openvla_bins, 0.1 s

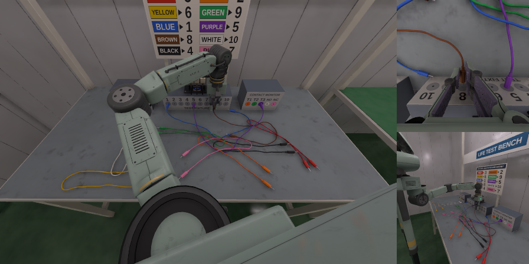R 80 -133 692, 0 61 79, -100 0 0, 11. Base. Head -18 52. Camera 527, 0 -62 -79

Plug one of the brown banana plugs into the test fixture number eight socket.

128 127 129 128 128 128 1 128 128 128 128 128
